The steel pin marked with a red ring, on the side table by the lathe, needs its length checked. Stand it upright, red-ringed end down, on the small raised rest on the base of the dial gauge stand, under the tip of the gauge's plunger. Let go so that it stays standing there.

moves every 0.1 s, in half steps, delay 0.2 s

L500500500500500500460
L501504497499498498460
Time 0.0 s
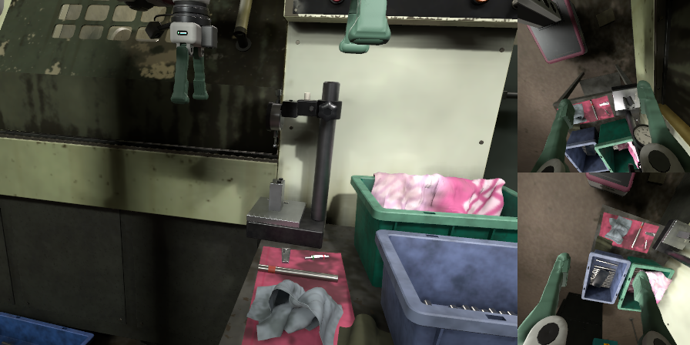C516 R524495340500600500514500599100e475456308 L469516420500600500514500599100e431460466

L502508492498492497460
L506514487496486493500
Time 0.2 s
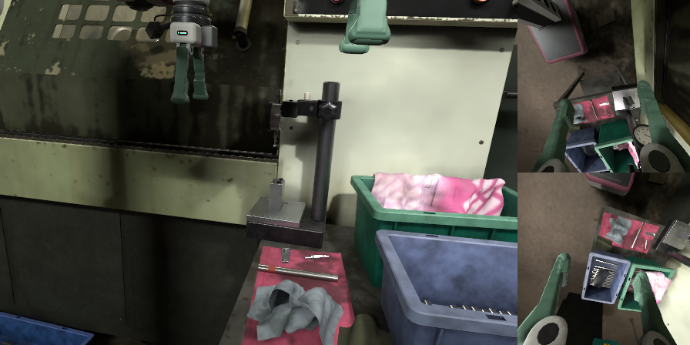C516 R524495340500600500514500599100e475456308 L469517420500600500514500599100e431461466

L511522482494482490500
L515528478490476487460
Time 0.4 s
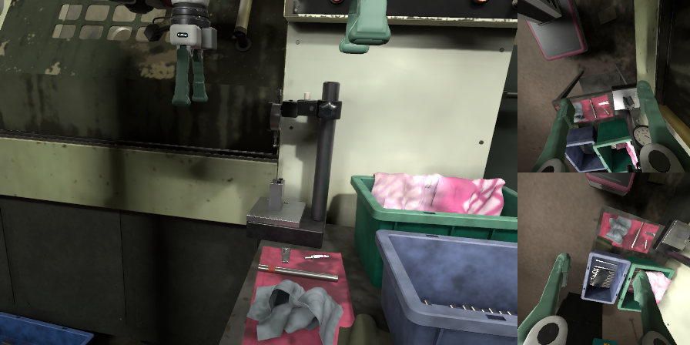C516 R524495340500600500514500599100e475456308 L469518419503600498509501600093e431463466

L516532475489472485460
L515532473488470484460
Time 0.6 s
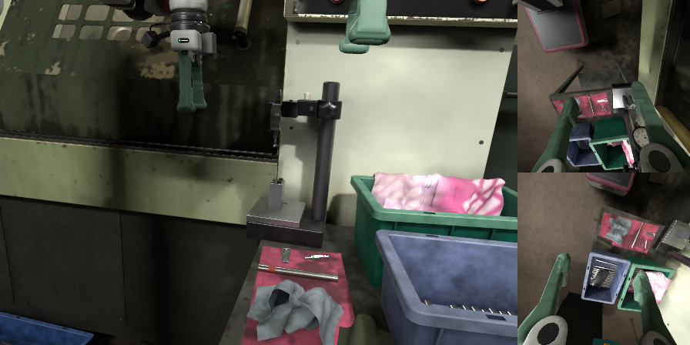C516 R524495340500600500514500599100e475456308 L471521416508600495500505600076e430468466

L516530472486470483463
L517528474485470486500
